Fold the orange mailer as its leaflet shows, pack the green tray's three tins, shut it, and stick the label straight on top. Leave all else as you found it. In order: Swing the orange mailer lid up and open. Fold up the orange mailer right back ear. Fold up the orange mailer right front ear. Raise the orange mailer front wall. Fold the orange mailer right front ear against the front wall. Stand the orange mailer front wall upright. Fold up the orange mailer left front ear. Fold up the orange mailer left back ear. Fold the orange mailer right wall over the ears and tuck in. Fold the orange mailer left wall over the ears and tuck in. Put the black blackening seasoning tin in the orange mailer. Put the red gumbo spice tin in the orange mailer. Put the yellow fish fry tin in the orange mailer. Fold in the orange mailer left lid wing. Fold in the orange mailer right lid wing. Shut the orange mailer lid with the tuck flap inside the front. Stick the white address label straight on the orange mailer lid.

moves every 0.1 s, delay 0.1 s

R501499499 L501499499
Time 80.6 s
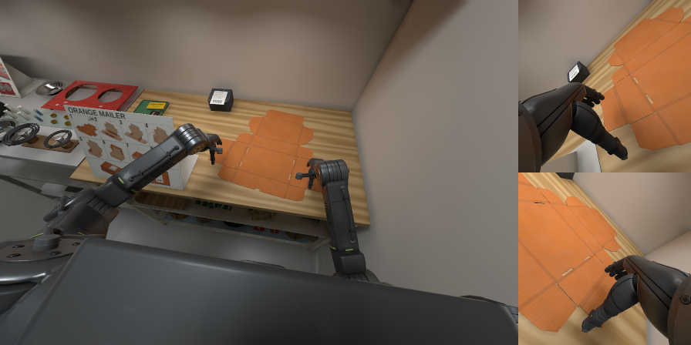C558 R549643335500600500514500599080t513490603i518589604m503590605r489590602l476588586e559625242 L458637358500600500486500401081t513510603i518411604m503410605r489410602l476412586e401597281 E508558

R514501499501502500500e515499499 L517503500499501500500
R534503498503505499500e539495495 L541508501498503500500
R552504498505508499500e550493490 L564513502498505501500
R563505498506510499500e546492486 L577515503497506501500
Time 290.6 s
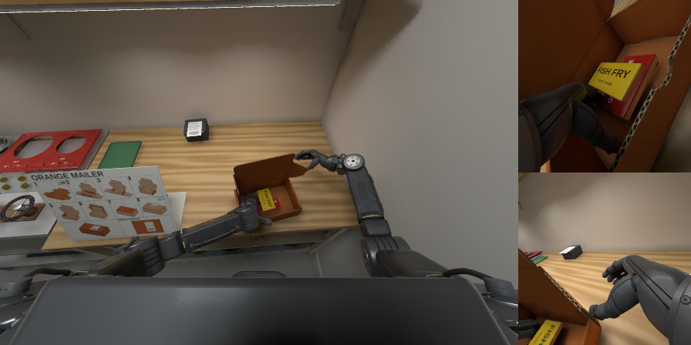C556 R542645354419558490484495599050t511510604i517573605m503573605r490574602l477578591e578619261 L494680322494600503487502401074t511505604i518418605m503418605r490418602l477418589e427619264 E500556

R477501478i500495500m500495500r500495500l500493501 Lt505495501
R475501483t501503500i500495500m500495500r500495500l500494500
R474500487t501502500i500495500m500495500r500495500l500495500 Lt506494501
R474500491t501502500i500495500m500495500r500495500l500495500
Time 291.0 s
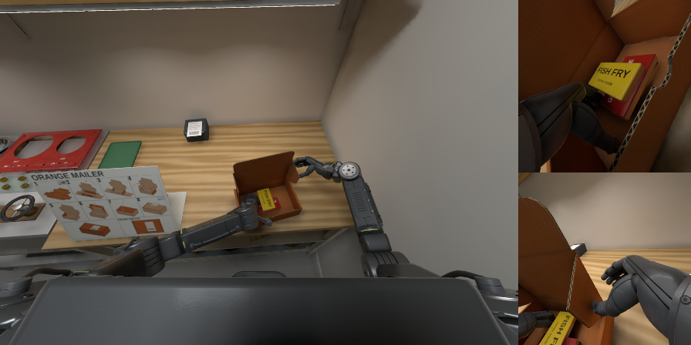C556 R535645348419558490484495599037t511517604i517567605m503567605r490568602l477570592e576621255 L494680322494600503486502401074t512504604i518418605m503418606r490418602l477418589e427619264 E500556

R475499495t501502501i500495500m500495500r500495500l500495500
R478499498t502502501i501500500m500498500r500495500l500495500
R480498501t502503501m501500500r500495500l500495500
R482498502t502504500i500502500m500501500r500499500l500495500 Lt506493502m500499500
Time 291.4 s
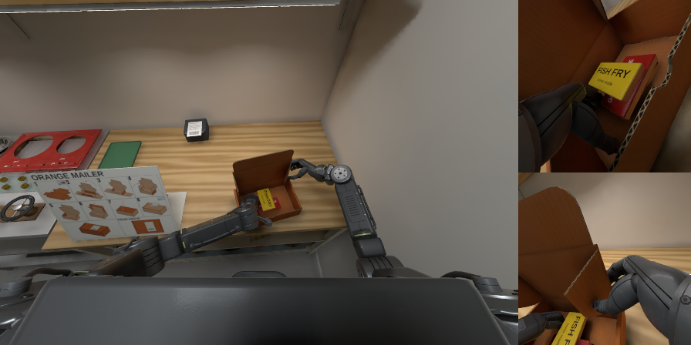C556 R528645346419557490484495599032t510519605i518564605m503563605r489564602l477563592e573622254 L494680322494600503486502401074t512505604i518418605m503418605r490418602l477418589e427619264 E500556

R485498503t503506499i500495500m500498500l500497500
R488498504t504524491i499485497m500492498r500496499 Lt507493502
R490499506t507537480i499477493m500487496r500494499
R492499505t507537478i499477492m500487496r501492498l502496500 L498507498502500500500t507493501
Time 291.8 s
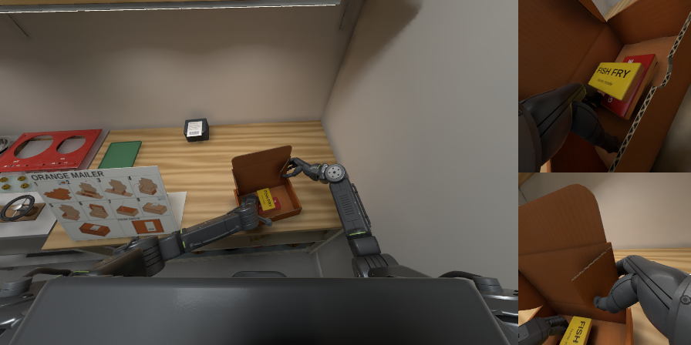C556 R524645348419557490484495599014t512532602i517558605m504560604r489561602l475560592e571623256 L494680322494600503486502401074t512504605i518418605m503418605r490418602l477418589e427619264 E500556

R494498503t504523486i500479492m500487496r501494499l501497500 Lt507492501m500499500
Ri500477491m501487496r500495499
Rt503521487i500477490m501486495l500498500
R497499499t504524486i498477490m501486495r500495499l501497500
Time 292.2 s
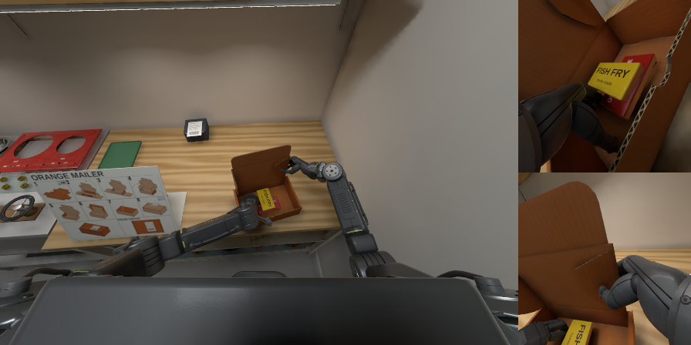C556 R523645349419557490484495599001t513540599i519553604m504554604r490556601l477558592e571622256 L494680322494600502486502401074t512504604i518418605m502418605r490418602l477418589e427619264 E500556

Rt504525485
Lt507491501m501499500
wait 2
R495499505500499500500t502515492i499487495m499492497r500497499l500498500 Lm501500500
R494498510500498500500t500501500i500499500m500499500r500499500l500499500
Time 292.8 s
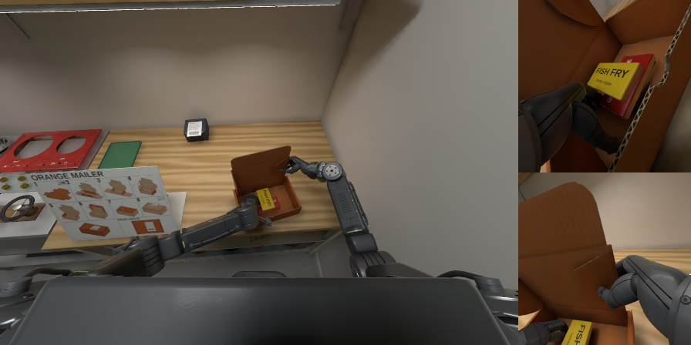C556 R523644349419557490484495599001t513540600i518552604m505554604r490556602l477558592e571622257 L494680322494600502486501401074t512504604i518418605m503417605r490418602l477418589e427619264 E500556

R500499510t500499500i500501500m500501500r500501500l500501500 L498507498i500501500m501501501
R510499506t500499500i500501500m501502500r500502500l500502500 Lt508491502
R523500505t500499500i500501500r500503500l500503500
R532497508t500499500i500502500m500502500r500503500l500504500 L499505498
